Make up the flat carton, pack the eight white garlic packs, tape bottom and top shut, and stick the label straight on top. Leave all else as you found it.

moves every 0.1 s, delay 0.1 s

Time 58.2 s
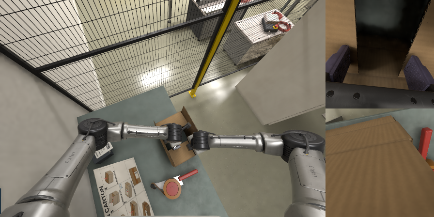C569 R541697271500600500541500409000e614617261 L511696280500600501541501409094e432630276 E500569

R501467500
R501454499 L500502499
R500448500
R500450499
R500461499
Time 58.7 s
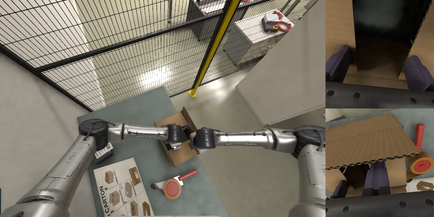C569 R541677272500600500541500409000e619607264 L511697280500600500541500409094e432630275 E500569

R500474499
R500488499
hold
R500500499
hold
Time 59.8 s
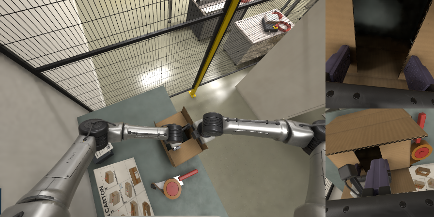C569 R540668286482598491542499409000e622600265 L511697280500600500540500409094e432630275 E500569

R495502555491499521500
R497508537495499514500
R498514518498500507500
R496518502
R491516497e492507504
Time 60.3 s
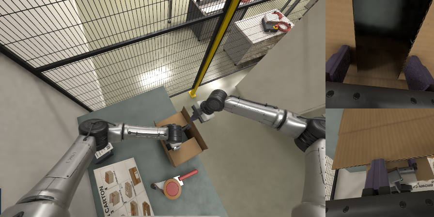C569 R538672303462591482543500410000e619602267 L511697280500600500540500409094e432630275 E500569

R484512492
R477512489
R472517486
R473521486
R477525488
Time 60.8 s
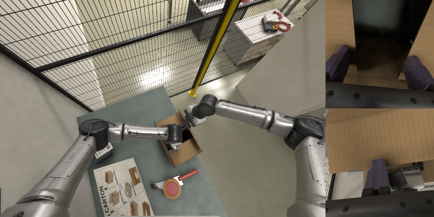C569 R528676298461590482543500410000e614606270 L512697280500600500540500409094e432630275 E500569

R480528489
R485530491500500499500
R491531494
R499529497
R504524500
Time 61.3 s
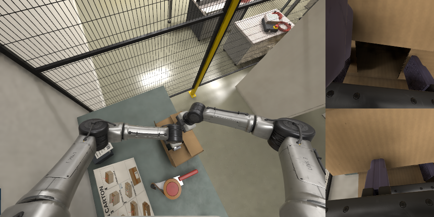C569 R520690295461590482543500410000e605616270 L512697279500600500540500409094e432630275 E500569

R505515500
hold
hold
R502503499
L500499500500500500460
L500491500500500500460
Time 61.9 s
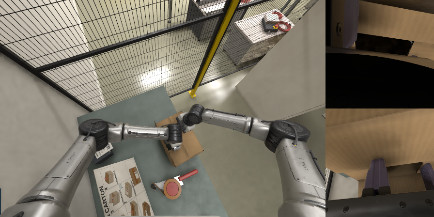C569 R520693295461590482543500410000e604617270 L512697279500600500540500409094e432630275 E500569

L500478500500500500460
L500460501e495483514
L499446499
L498442492502500496460
L497449479504499491460
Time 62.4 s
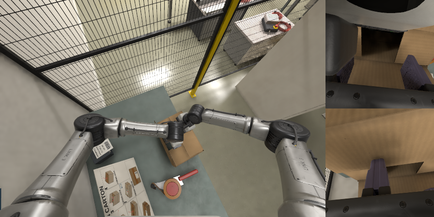C569 R521693295462591482543500410000e604617270 L511682279501600500540500409078e430625280 E500569

L494470461508499483460
L493490449511499476460
L492503449510499477460
L495508462507499482460
L498513480504499490465
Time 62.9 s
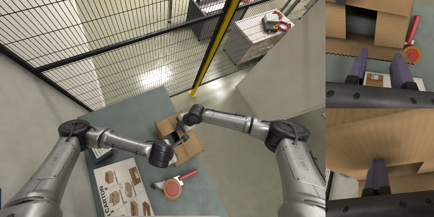C569 R521693295462591482543500410000e605617270 L508668261530594515542501409036e415629272 E500569

L500516493e495506490
L509514503e507503500
L518511508499500501500e518503505
L523510510498500503500e526503508
L523514511497500507500
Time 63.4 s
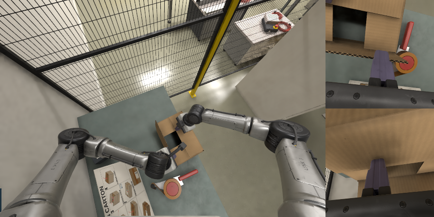C569 R521694295462591482543500410000e604617270 L512674257538591518543500410000e414633267 E500569

L523518511496500510500
L521522510494500512500
L517526509493500514500
L515528507493500515500
L512528506494500515500
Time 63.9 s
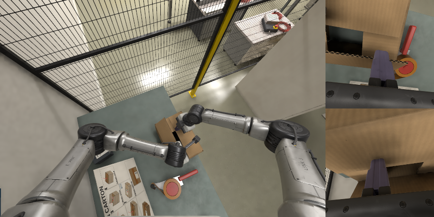C569 R520693295462591482543500410000e604617270 L524682263521597510543500410000e436634272 E500569

L509528504494500513500
L505526503495500511500
L502523501496500508500
L500520500497500506500
L499516500498500504500
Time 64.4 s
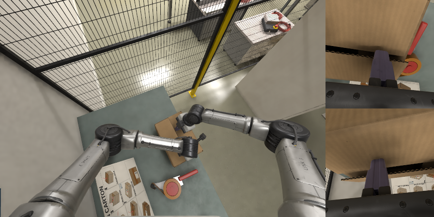C569 R521693295462591482543500410000e604617270 L529693265504600502543500409000e446635271 E500569

L499510500499500503500
hold
hold
L498505499
R501499500500500500540
R507493502500500500540
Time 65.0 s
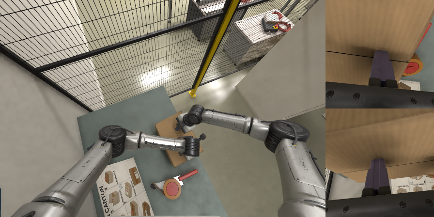C569 R521694295462591482543500410000e604617270 L529696265500600500543500409000e449635270 E500569

R516486503500500499540
R532483496502500493540e524479496
R546484485505500487540
R555491472506499481540
R557498463507499477537
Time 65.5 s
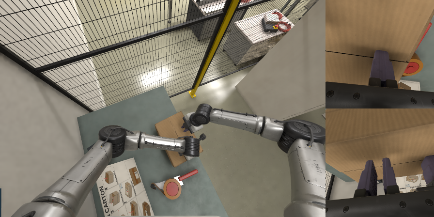C569 R533688293471594485543499410018e614610267 L529696265500600500543500409000e449635270 E500569

R556502458508500476500
R554503457508500476500
R547507452507500478500
R535511447507500481500
R513518443505500489500
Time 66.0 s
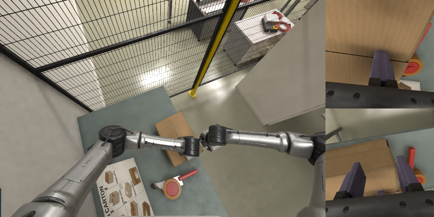C569 R561688272510599498542494409055e627605255 L529696265500600500543500410000e449635270 E500569

R490524443502501496500e491527488
R470527447500502504500e482533493
R459528453499502509500
R455529457498501511500
R454531459498501511500
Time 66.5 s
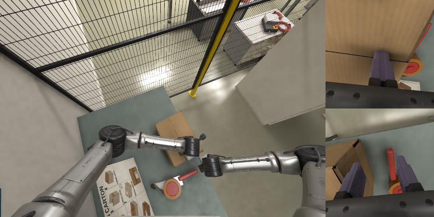C569 R555700245514599502540497408055e622619248 L529696265500600500543500410000e449635270 E500569

R456536465499501509500
R461540472499501506500
R471535482499500504500
R482525490
R493513496
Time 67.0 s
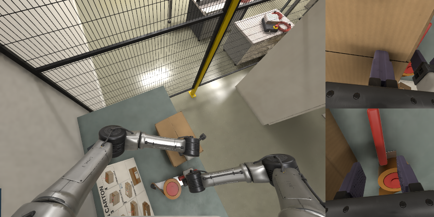C569 R534718229501600500539500408055e607637242 L529696265500600500543500410000e449635270 E500569

hold
R500500499
hold
R499501500
R499508499
R497517498
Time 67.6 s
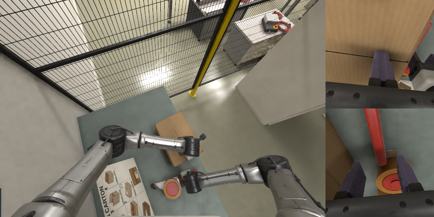C569 R532722228500600500539500408055e604639241 L529696265500600500543500410000e449635270 E500569

R496526497
R496531499e484510498
R498533499e484510498
R499531499e485510496
R500525498e488508495
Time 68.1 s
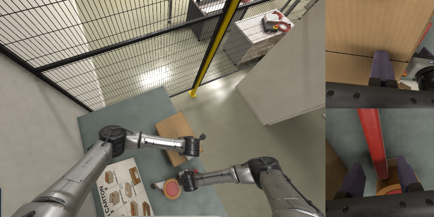C569 R531735228500600500539500408055e598644240 L529696265500600500543500410000e449635270 E500569

R500517499
R500508499
hold
R500500500
R500500500
R500500500500500500460
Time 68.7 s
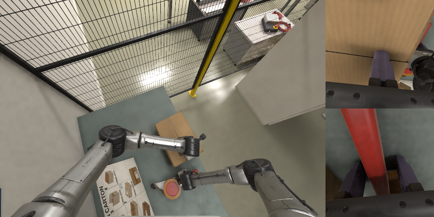C569 R531743227500600500539500408055e594646238 L529696265500600500543500410000e449635270 E500569

R500500499500500500460
R500500499500500500460
R500500499500500500460
R500500500500500500460
R500500500500500500466
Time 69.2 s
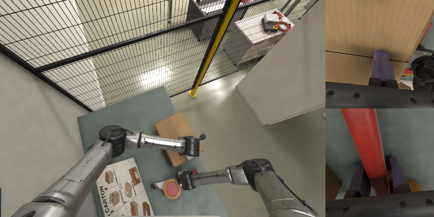C569 R531743227500600500539500408030e594646238 L529696265500600500543500410000e449635270 E500569

hold
hold
R500498499
R500490499
R503479500500501501500
R517468504499502505500
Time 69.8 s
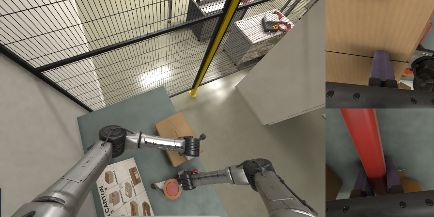C569 R531740227501600501539500408022e597645239 L529696265500600500543500410000e449635270 E500569

R534462509499503508500
R549465513500504511500
R554471514500505513500
R557475515500505513500e555449490
R557476516500505513500e548447490
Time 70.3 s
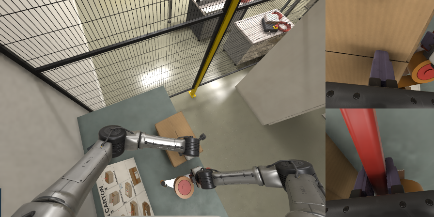C569 R552723233484599501532506405022e625623236 L529696265500600500543500410000e449635270 E500569

R557476517500506513500
R556476519500508513500
R553476527500511511500
R549477535500514509500
R541480545500519506500
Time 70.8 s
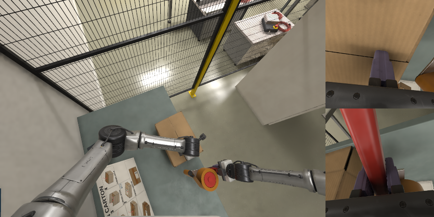C569 R578712242466594505518511402022e640602231 L529696265500600500543500409000e449635270 E500569

R534484553500524503500
R523488561499527499500
R515491565499529497500
R506494566499531495500
R501497565498531494500e487514522
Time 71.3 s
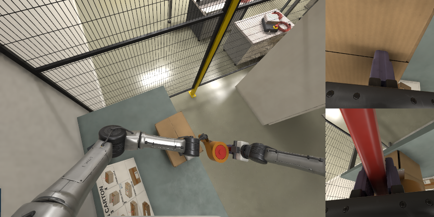C569 R595705271469593520475512404022e643592235 L529696265500600500542500409000e449635270 E500569

R498498566498531493500
R496496567498532493500
R488495561496533493500
R478494556494534494500
R465492543492533496500
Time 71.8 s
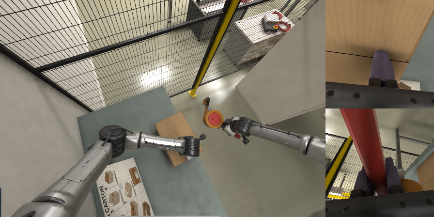C569 R593703307499597524423514438022e629603254 L529696265500600500543500409000e449635270 E500569

R454490531490533498500e462514540
R445485521486532500500e460510539
R439481515484531503500e459508536
R437475509482530507500
R437471504481529511500
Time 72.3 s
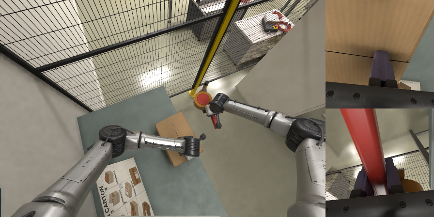C569 R570697320508600499402508484022e613607270 L529696265500600500542500409000e449635270 E500569

R439466503479527513500
R440465502479526515500
R441462502478525516500e475503513
R444460501477523518500e478503511
R447456503477521520500e480504508
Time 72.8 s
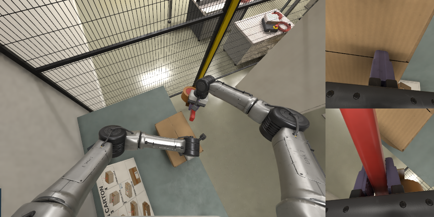C569 R539681322477590463406490534022e597610279 L529696265500600500542500409000e449635270 E500569

R451455503477519521500e482508504
R454453504477517523500e483509502
R456452505476517524500e484511500
R458451505476516524500e485513498
R459453505476516524500e485516495
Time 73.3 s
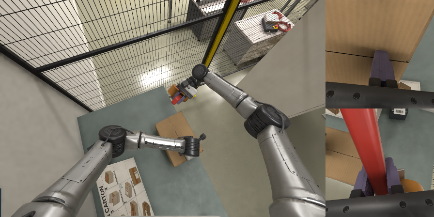C569 R513657324433551446430481569022e587614282 L529696265500600500542500409000e449635270 E500569

R460459506476516524500e483519492
R464474505477515521500
R478509502482510511500
R491540499487505502500
R501546495491502498500
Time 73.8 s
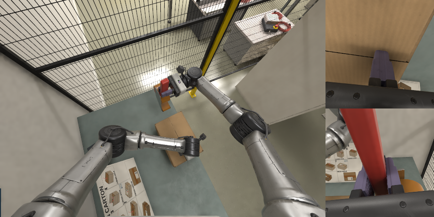C569 R495645326410501456456496590022e575625277 L529696265500600500543500409000e449635270 E500569

R503534491495500498500
R505519488
R505507488
R505496490501500500500
R504487493501500500500
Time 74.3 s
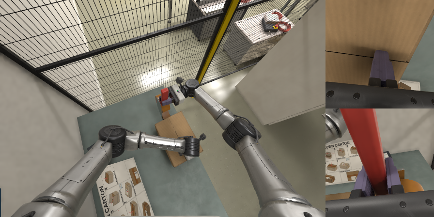C569 R497657322410500457457501590022e575629274 L529696265500600500542500409000e449635270 E500569

R503482494501500500500e518496498
R503481494501500500500e517495499
R503481494501500501500e516496498
R504482493502500502500
R505483491504500502500
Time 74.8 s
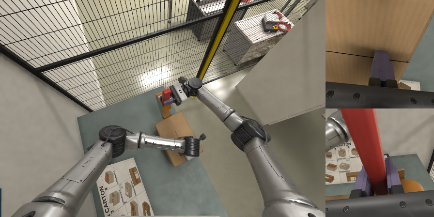C569 R498650319410500457457495590022e582628272 L529696265500600500542500409000e449635270 E500569

R505485489504500502500
R506489487505500502500
R507494485504500502500
R508498483
R508502483499500500500
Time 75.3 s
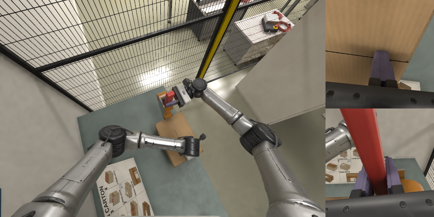C569 R501643313410500457458487590022e592629267 L529696265500600500542500409000e449635270 E500569

R508502483497500499500
R507501485495499498500
R504501490
hold
R500500499
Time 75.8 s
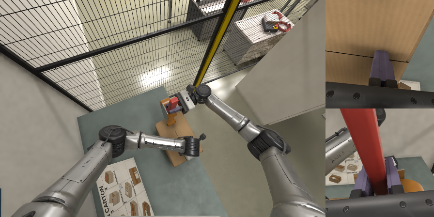C569 R504644306410500457457493590022e597630263 L529696265500600500542500409000e449635270 E500569

hold
R501500499 L497503499
R502501495 L492496497
R504501490500500500500 L485489494501500498500e481497505
R507501484499500499500 L473488488506500487500e452500501
R510501481 L462491487511500476500
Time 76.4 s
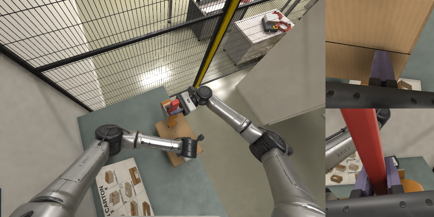C569 R506644302410500457457494590022e600630260 L523693263507600504543501409000e439635271 E500569

R509501478499500500500 L459496504511500476500
R510501478 L466497530508500482500
R512501479499500500500 L478500544504500490500
R511502478 L486505540e483485509
R511502476501500500500 L494510524e497492507
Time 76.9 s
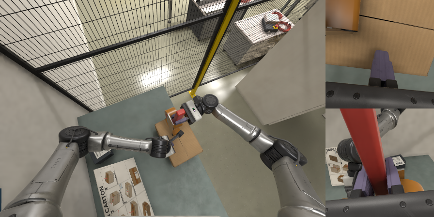C569 R511644291410500457457496590022e608630252 L508692275533593515543500409000e413631270 E500569

R513502475503500501500 L498511510
R514502472504500502500e520496481 L499508500
R514502471506500503500
R515502469507500503500
R515502468507500503500
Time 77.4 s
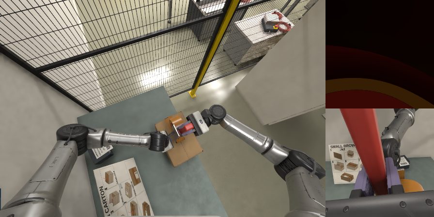C569 R517644279410500457458488590022e616628244 L508694278533593515542500409000e413630270 E500569

R515503468506499503500
R515503469506499503500
R514503470507500503500
R514504471507500503500
R514505471507500503500
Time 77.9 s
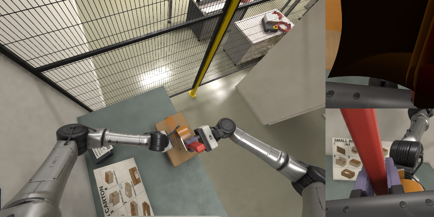C569 R525644263410500457459473587022e625625232 L508694278533593515542500409000e413630270 E500569

R514505471506500503500
R514505471506500503500
R514505471506499503500
R514505471506499502500
R513505472505500502500
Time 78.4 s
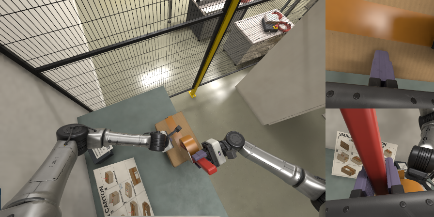C569 R532645249410500457461458582022e632620220 L508694278533593515542500409000e413630270 E500569

R512505475505500503500
R511505477505500503500e509487489
R510505479505500502500
R509506480505500502500
R509506481505499502500
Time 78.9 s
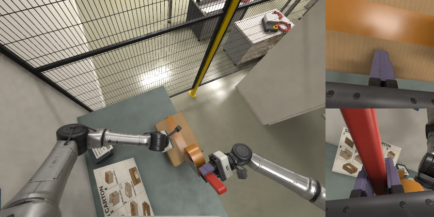C569 R537647237409500458464447577022e638613212 L508694278533593515543500409000e413630270 E500569

R509505481504499502500
R509505481504500502500
R509506482504500502500
R507507485506500503500
R506509487507500503500
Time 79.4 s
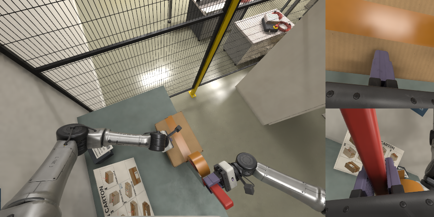C569 R542650227410500457466439572022e641608207 L508694278533593515543500409000e413630270 E500569

R505510488507500503500
R505511490507499503500
R504513492507499503500
R503515493507500503500
R502515494506500503500
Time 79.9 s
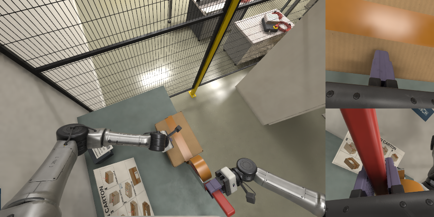C569 R545657222410500457470429564022e640609203 L508694278533593515543500409000e413630270 E500569

R502515495506500503500
R502516495507500503500
R502517495507500503500
R501518497505500503500
R500516500
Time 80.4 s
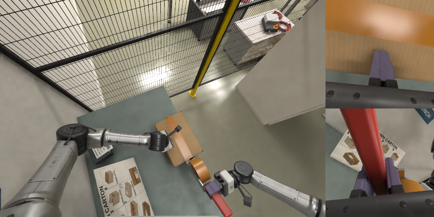C569 R546665219410500457473423558022e638613201 L508694278533593515543500409000e413630270 E500569

R496508506499500499500
R494498513494500496500
R491489519489500494500
R490483522487500494500
R490483520488500495500
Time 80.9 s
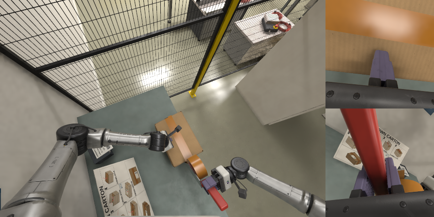C569 R543665226410500456466436569022e636616205 L508694278533593515542500409000e413630270 E500569

R492487516491501496500
R495492509496501498500
R498497504
hold
hold
R504499492502501501500
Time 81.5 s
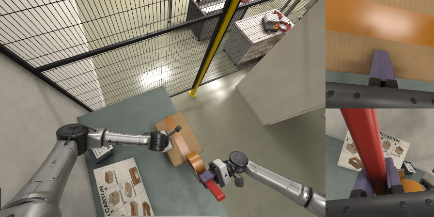C569 R541661230410500456463446576022e636616208 L508694278533593515542500409000e413630270 E500569

R508495482501501501500
R512478474
R513463473503498501500
R515475469514493501500 L500504499
R514500465525487502500
